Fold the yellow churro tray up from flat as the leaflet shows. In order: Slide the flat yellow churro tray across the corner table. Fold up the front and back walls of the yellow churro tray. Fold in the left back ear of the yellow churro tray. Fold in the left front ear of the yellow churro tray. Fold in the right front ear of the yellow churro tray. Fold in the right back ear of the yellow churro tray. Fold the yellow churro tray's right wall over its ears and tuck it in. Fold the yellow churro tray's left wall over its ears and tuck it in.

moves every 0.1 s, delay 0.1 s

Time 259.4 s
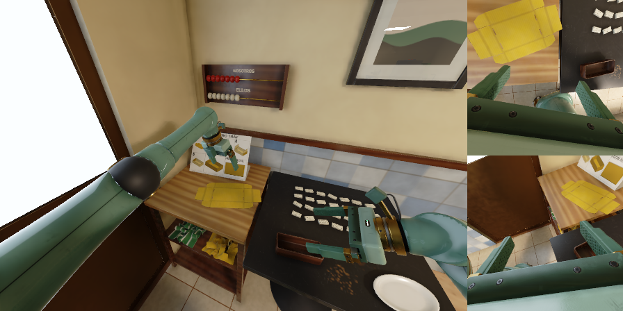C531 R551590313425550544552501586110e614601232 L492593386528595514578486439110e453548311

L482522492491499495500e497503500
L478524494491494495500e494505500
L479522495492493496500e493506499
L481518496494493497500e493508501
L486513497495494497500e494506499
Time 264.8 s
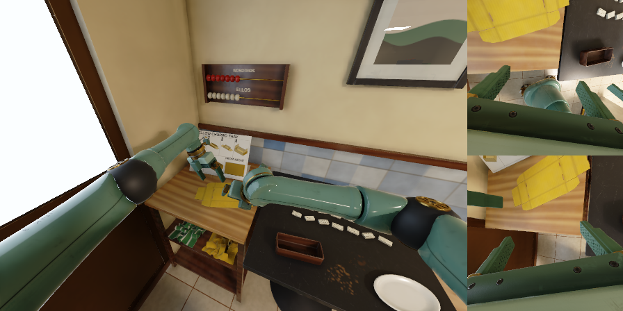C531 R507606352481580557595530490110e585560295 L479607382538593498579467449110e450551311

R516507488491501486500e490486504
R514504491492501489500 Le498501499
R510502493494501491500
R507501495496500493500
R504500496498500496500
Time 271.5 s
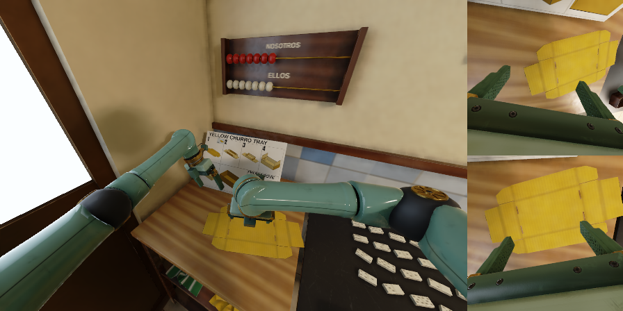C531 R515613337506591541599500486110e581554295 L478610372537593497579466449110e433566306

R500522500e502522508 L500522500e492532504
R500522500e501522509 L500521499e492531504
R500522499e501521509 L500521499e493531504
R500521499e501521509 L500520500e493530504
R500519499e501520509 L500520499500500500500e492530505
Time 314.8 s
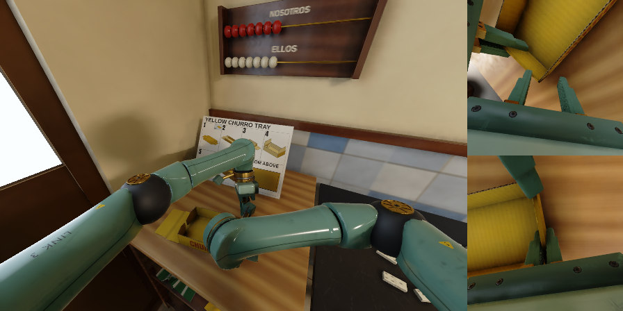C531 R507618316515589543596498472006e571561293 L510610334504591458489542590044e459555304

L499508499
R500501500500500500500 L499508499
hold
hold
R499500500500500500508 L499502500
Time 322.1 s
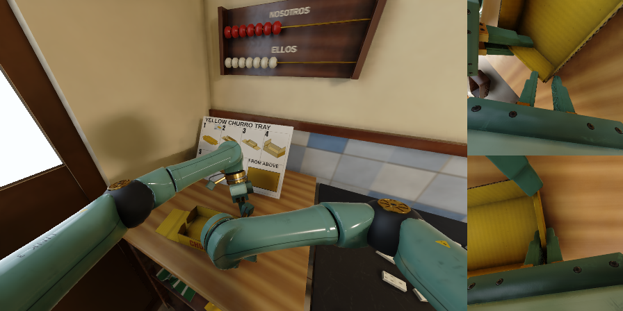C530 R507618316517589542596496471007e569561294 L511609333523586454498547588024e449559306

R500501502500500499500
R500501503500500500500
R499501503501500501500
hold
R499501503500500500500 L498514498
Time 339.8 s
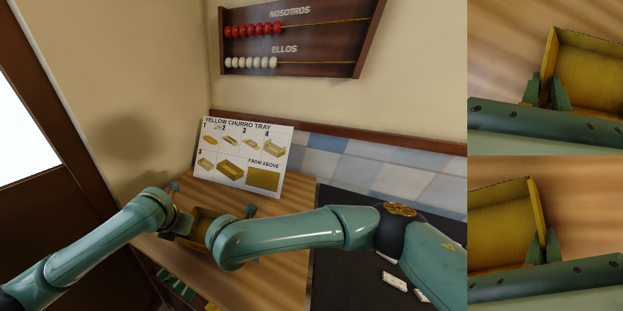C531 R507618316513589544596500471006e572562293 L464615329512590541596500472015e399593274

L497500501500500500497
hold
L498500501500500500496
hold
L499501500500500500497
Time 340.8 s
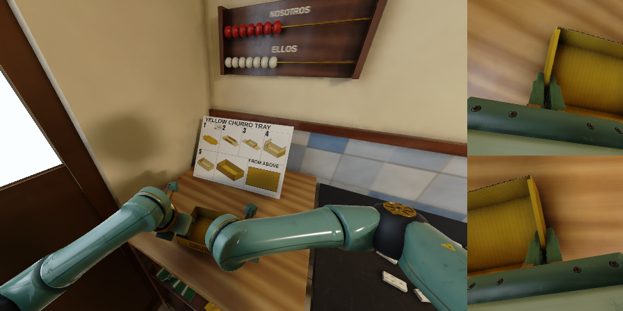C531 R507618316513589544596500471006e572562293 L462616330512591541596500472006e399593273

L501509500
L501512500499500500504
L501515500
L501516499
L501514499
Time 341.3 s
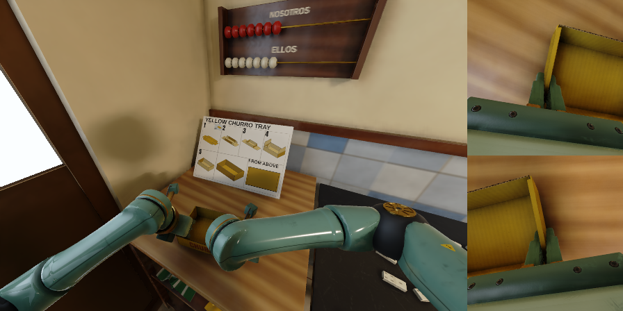C530 R507618316513589544596500471006e572562293 L462618330512590542596500472006e399594272

L501512500
hold
hold
L501508499499499500500
hold
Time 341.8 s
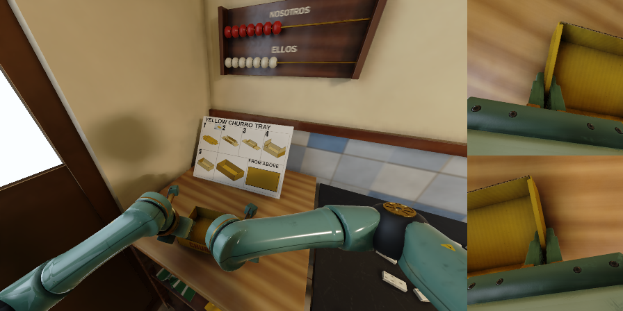C530 R507618316513589544596500471006e572562293 L462619330512590541596500472006e399595271

hold
L501503500499500500514
L500498500499500500503
L500489500
L500482500
L500486500
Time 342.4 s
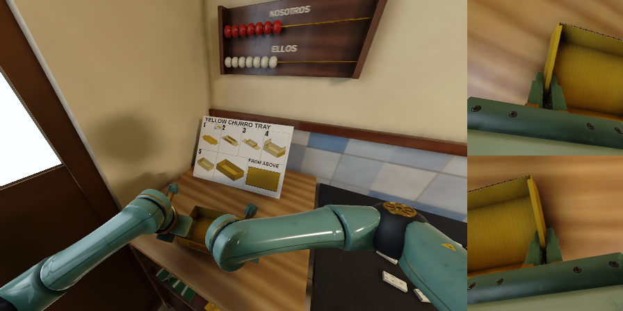C531 R507618316512589544596501472006e572562293 L463616329512591541596500472009e398594272

hold
L499498500
hold
hold
hold
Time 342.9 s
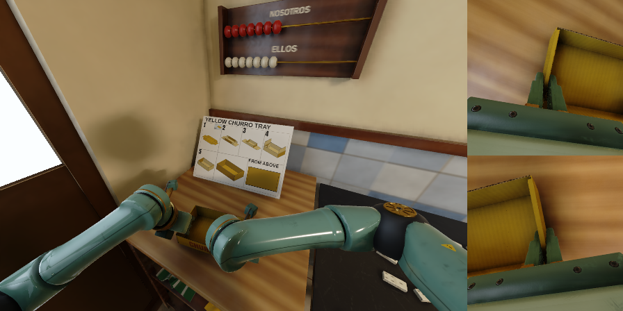C531 R507618316512589544596501472006e572562293 L463614329512591541596499472009e398592274

L500502500
L500504500500500500497
L500506500
L500506500
L501509500
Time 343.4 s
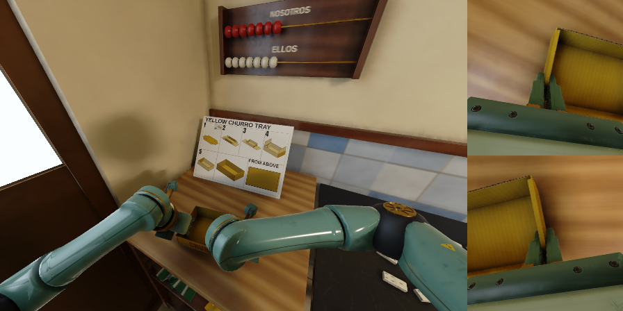C531 R507618316513589544596500471006e572562293 L462615330512590541596500472006e398593273

L500513500499499501497
L500515499499499500504e504509494
L500517499e504510492
L501517500
L501515500
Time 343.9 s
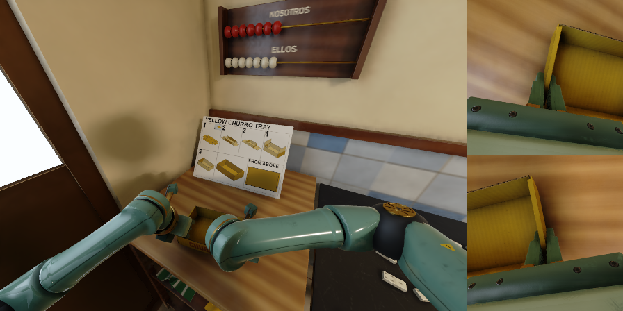C530 R507618316513589544596500471006e572562293 L462618330512590542596500472006e398595271

L501513500498500500500
hold
hold
R501502500500500499520 L500505500
R501500500 L500503500
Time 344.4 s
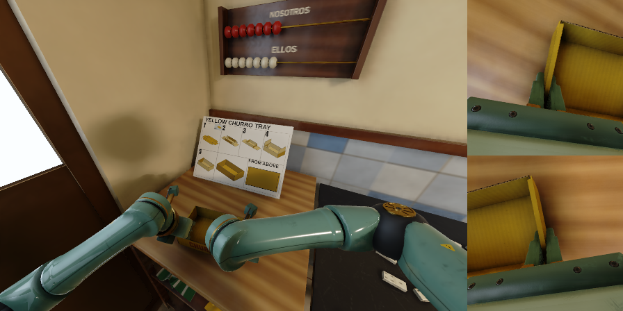C530 R507618316513589544596500471007e572562293 L462619330512590542596500472006e399595271

R500498500 L500502500
R500494500
R499485497
R498477494499501501500
R498473494496503505500
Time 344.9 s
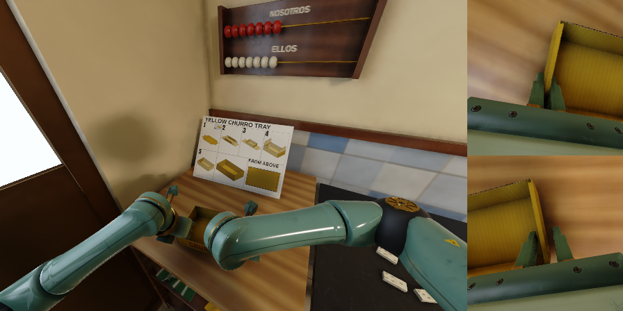C531 R507614315513589544596500471026e572559293 L462619330512590541596500472006e398595270

R497473496492506509500
R493477502490509511500
R487481509489510512493
R482487513488510512500
R479491516489509513493
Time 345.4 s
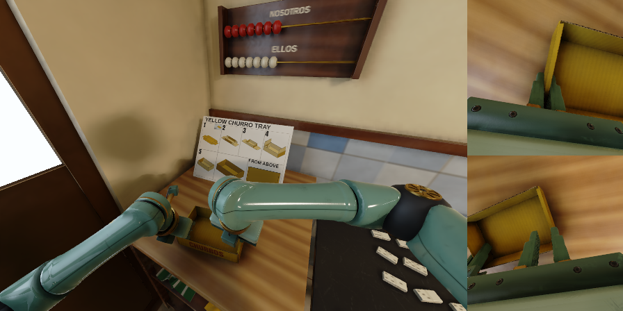C531 R503602316502596529590510458019e574552294 L462619330512590541596500472006e399595270

R478494516489509513500
R478495517489510513495
R478497517490510513500
R478498517490509512497
R479499517490509512500
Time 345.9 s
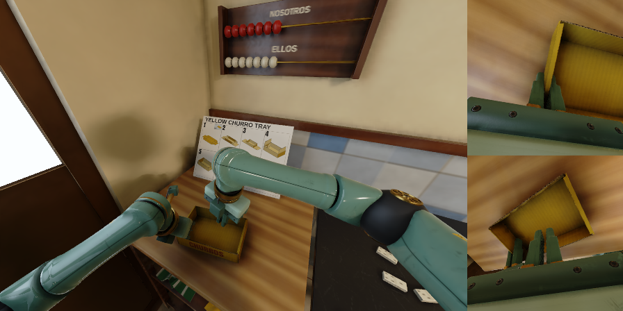C531 R492599325484598510578519440000e568556294 L462619330512590541596500472006e399595270

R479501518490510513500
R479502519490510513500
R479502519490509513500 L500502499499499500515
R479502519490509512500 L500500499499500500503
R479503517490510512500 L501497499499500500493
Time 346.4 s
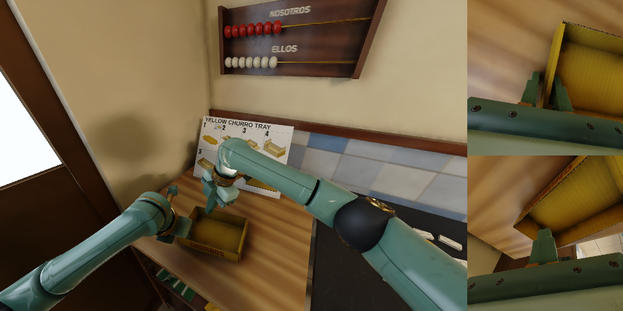C531 R481599334462593495562521424000e559560294 L462619330512590541596499473021e399595270

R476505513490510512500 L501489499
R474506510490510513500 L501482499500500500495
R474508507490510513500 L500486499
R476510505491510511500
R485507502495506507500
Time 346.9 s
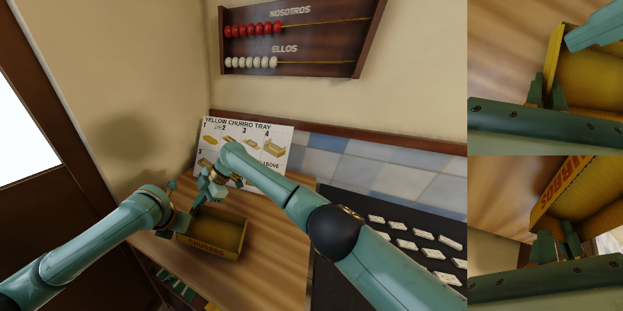C531 R468602340441580486543516411000e546562292 L462614329512591541596500472012e398592273

R494503500
L501499500
hold
L500500500
L500505499
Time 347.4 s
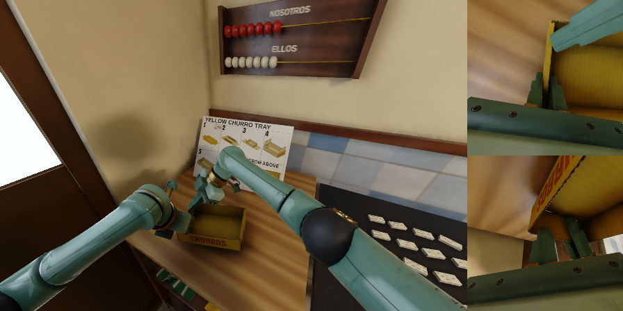C531 R465603341438577486539516409000e543564291 L462614330512591540596500473010e398592273

L500510499
L501511499
L501508500
L500505500
L500503500
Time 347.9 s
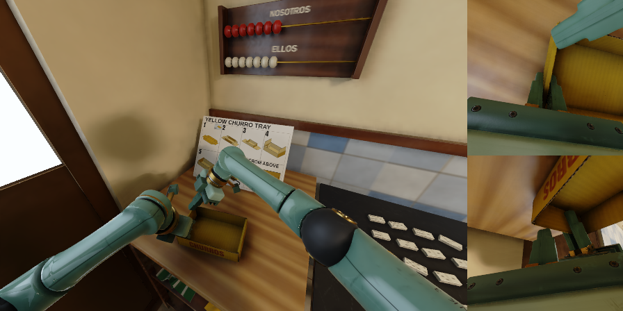C531 R465603341438577486539516409000e543564291 L462618330512591540596499472009e399594271

L500502499
hold
hold
hold
R498502499 L500499499500500500497
R496504499 L500498499
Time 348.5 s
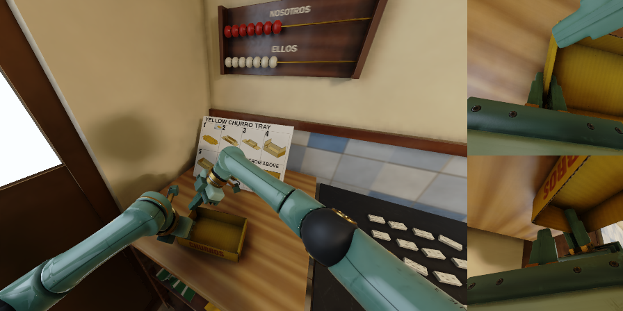C531 R465603341438577486539516409000e543564291 L462619329512591541596499472009e399595271

R497505500
R499505500 L500499500
R500506499 L500500500
R501508499 L500501500
R501510499 L501502500
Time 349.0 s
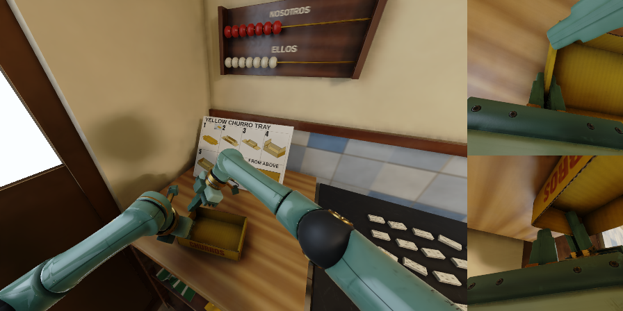C531 R464605341437577487539516410000e542564290 L462619330512590541596500473006e398595271

R502511500 L501502500
R502512500 L501503500
R502513500
hold
hold
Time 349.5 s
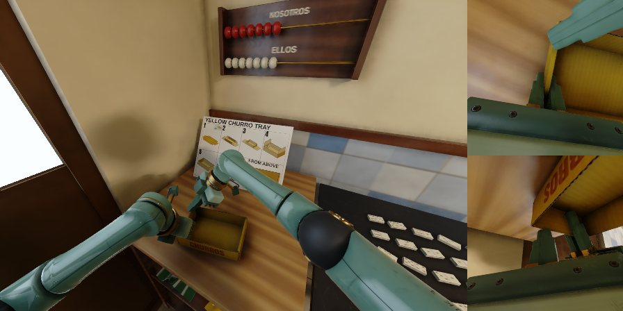C530 R464605342436576487539517410000e542565291 L462619330512590541596500473006e398595271

hold
hold
R501511500
L501502500499501500505
L501500500
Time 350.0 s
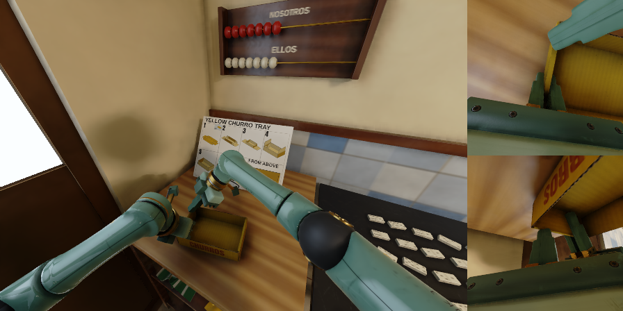C530 R464606341436576487539517410000e542565291 L462619330512590541596500473007e398595271

L501498500
L500493500e502499503
L499489501
L500488501
L500490501
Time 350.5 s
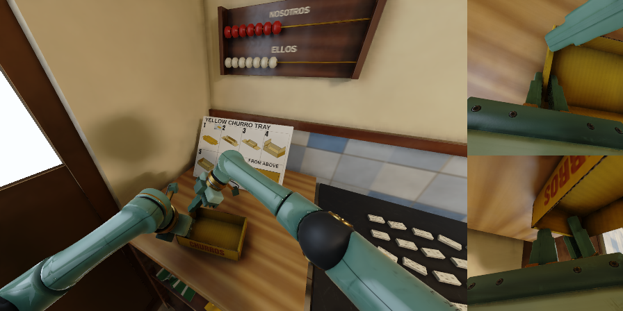C530 R464606341436576486539517410000e542565290 L462616330512591541596500472012e399594272

L500497500500500500503
L499503501500500500496
L499507501500500500494
L500508501499500500497
L500509501
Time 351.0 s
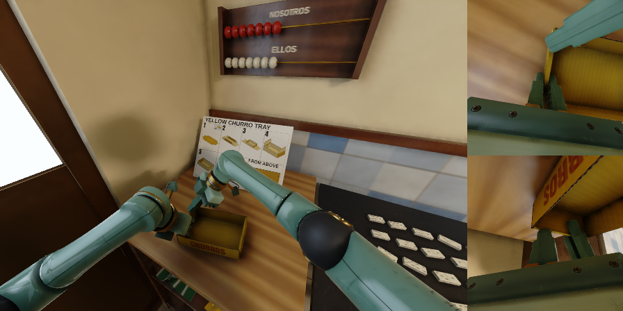C530 R464606341436576487539517410000e542565291 L462616330512590541596500472008e398593273

L500510501
L500513501
L500516501
L500518500
L500516500499501500504
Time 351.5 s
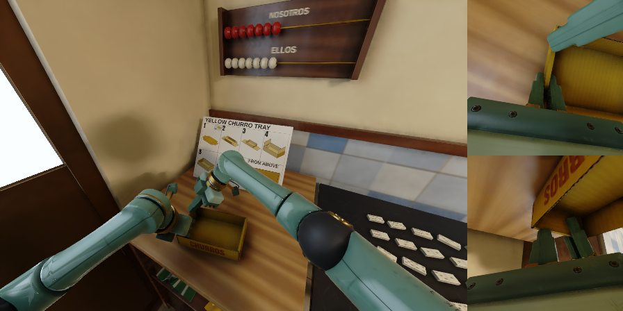C530 R464606342436576487539517410000e542565291 L462617330512590541596500473007e398594272

L500514500
hold
L500508501499501501500
hold
hold
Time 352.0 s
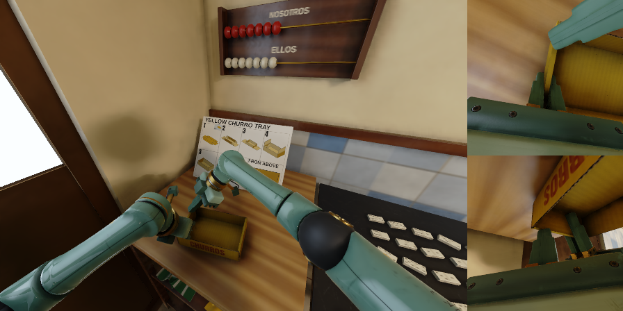C530 R464606342436576487539517410000e542565291 L462619330512590541596500473007e398595271

hold
L500505501499501501490
L500504501500501502500
R500511500 L499503501500501504500
L499502501500501504500
R500512500 L499502501500500504500
L499501501501500505500
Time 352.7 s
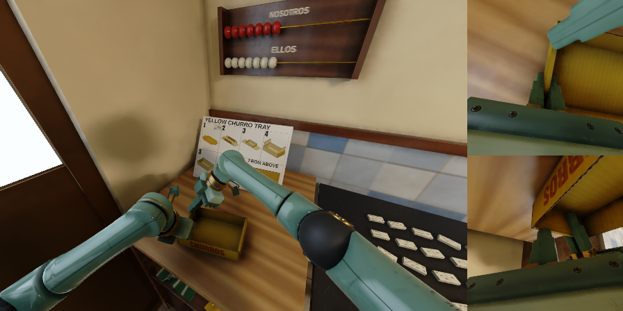C530 R464606341437576486539517410000e542565291 L462619330510590542596502473006e399595272

hold
hold
hold
R500513500 L499502501500500503507
hold
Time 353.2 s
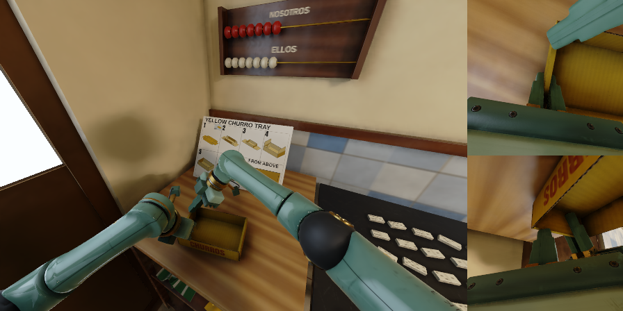C530 R465606341437576486539517410000e542565291 L462619330508590542596504473007e399595272

R500514500
hold
R500515500
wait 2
R500512500 L500502501499500500500
R500508500 L500502501499500498500
R500504500 L501502501498500497500
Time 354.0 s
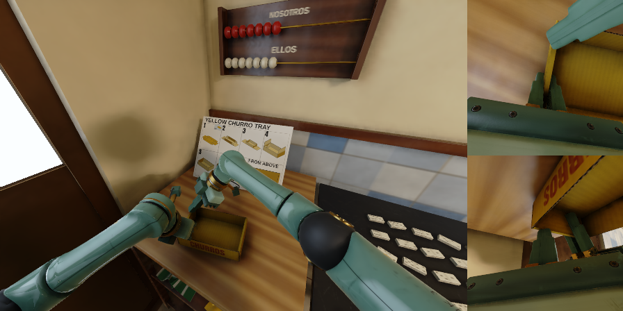C530 R465606341436576487539517410000e542565291 L462619330508590542596505473007e399595272

R500500500 L501502501498500497514
R500497500
R500495499
R500495499 L501502500500501499497
R500497500
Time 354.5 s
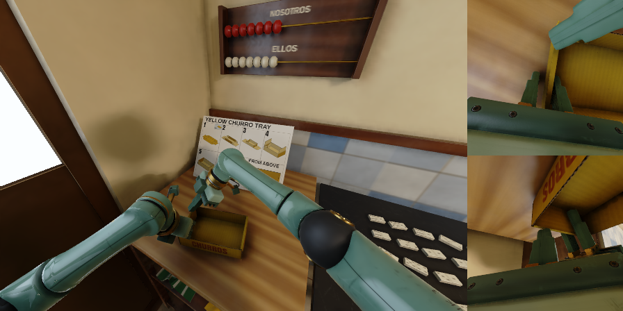C531 R465605341438577486539516409000e543564290 L462619329511591541596500473021e399594271

L500502500500500500497
hold
L499502500500500500497
hold
L499502500500500501497
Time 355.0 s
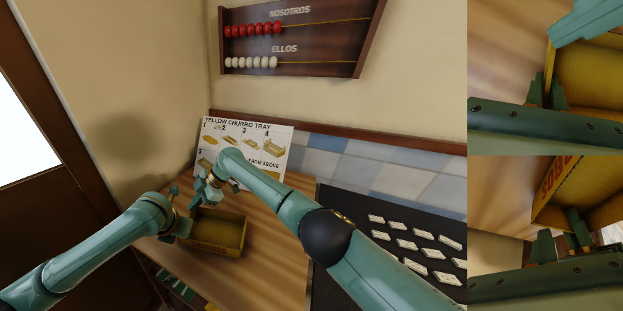C531 R465604341438577486539516409000e542564290 L463619329512591541596499472012e399595271

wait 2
L500500500500500500517
L500499500
L500498500
Le502502499
hold
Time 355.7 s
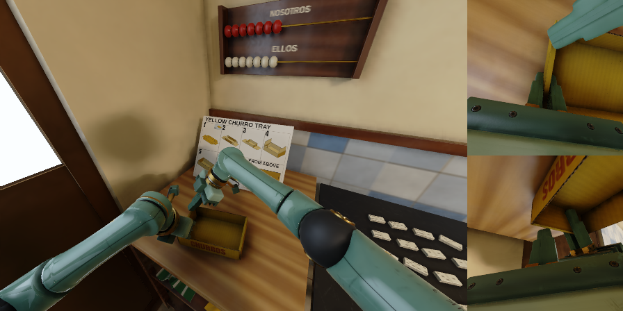C531 R465604341438577486539516409000e542564290 L463619329512591541596500472008e399594271

hold
hold
hold
hold
L499493499500500500488
L499488499500500500484
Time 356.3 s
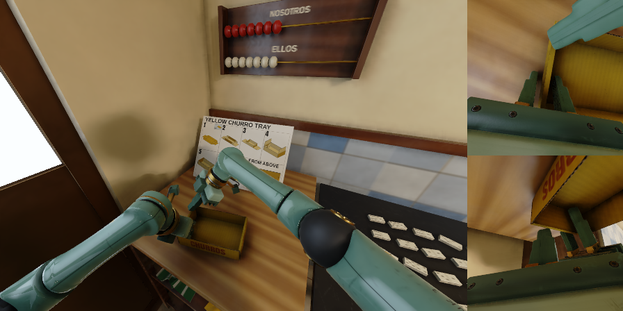C531 R465604341438577486539516409000e542564290 L463619329512591541596500472024e399595271

L499490500
L500497500500500500491
L500501500
L500503499
L500506499
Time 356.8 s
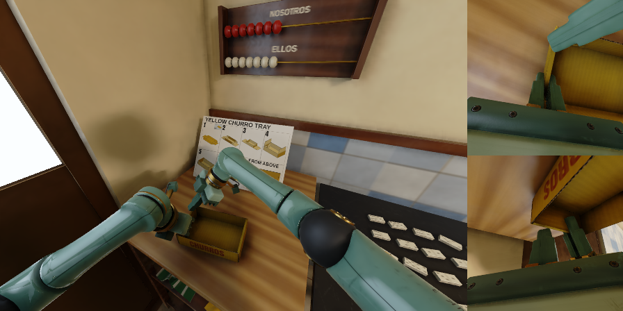C531 R465604341438577486539516409000e542564290 L462616330512591541596500472006e399593272

L500508499
L500511499
L500513499
L500515499
L500517499
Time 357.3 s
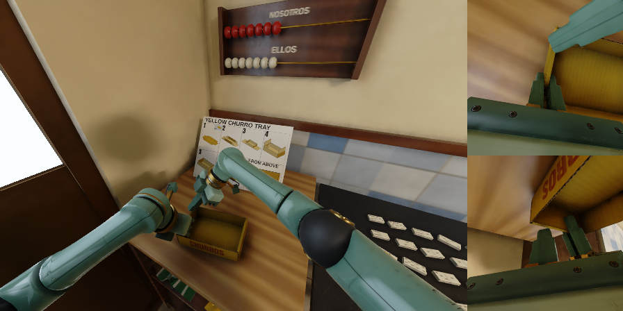C530 R465604341438577486539516409000e542564291 L462616330512590542596500472006e398594272

hold
hold
hold
L500507500
L500503500498500500524
L500501500
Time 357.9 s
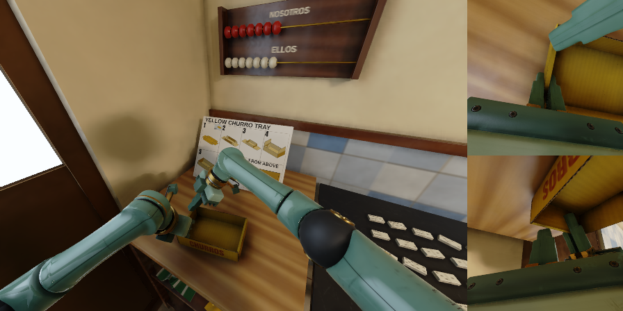C530 R465604341438577486539516409000e542564291 L462617330512590542596500472006e398594271

L501499500
L501497499
hold
hold
hold
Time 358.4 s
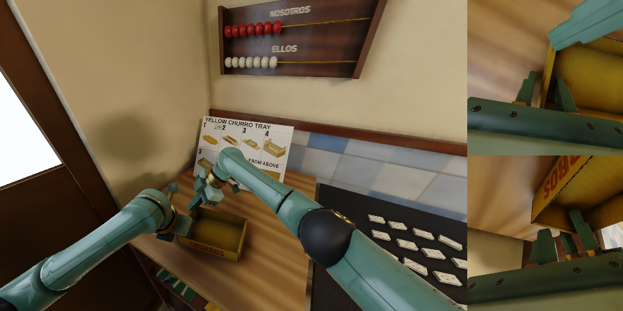C531 R465604341438577486539516409000e542564290 L462617330512591541596499472030e399594272

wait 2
R509486497505497495500 L500490499
R520473494510493490540 L500480499e501492509
R529470491513491488540 L500472498e500487513
R533477488513490488540 L499469498499500500530e497483515
R535481485513490487520 L497467498499501499500
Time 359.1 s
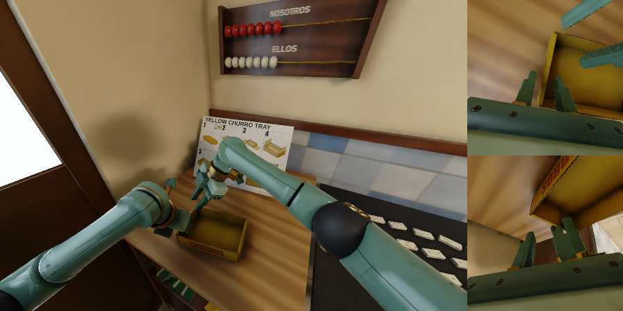C531 R471596339447585492548521415040e551561293 L462610329512591541596499472030e398591275

R536483483513491487500 L495467498499501499500
R535485481513491487500 L491468498499501499500
R536487481513491487500 L488469499498500499500
R536489480512490487500 L485471499498501499500
R536490479512490487500 L483474499499501499500
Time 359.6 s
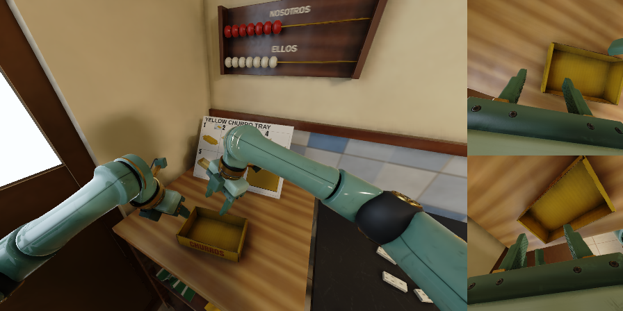C531 R489588330468594507566528430060e569555294 L459594329515591539596497471060e393578281

R535491477512491486500 L488484499
R535493476512491486500 L496494499
R535495476513491487500
R535496476513491487500
R535497476513491487500
